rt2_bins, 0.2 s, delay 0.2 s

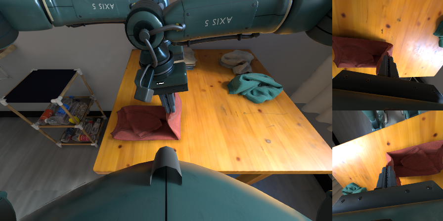R 359 -11 915, 0 -21 -98, 4 98 -21, 3. L 492 -13 914, -1 -21 -98, -3 -98 21, 3. Base. Head 0 50. Camera 106 0 1203, 64 0 -76, 0 -100 0

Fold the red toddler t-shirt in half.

0 129 124 128 128 128 128 246 129 125 128 128 128 128 247 127 130 128 128 128
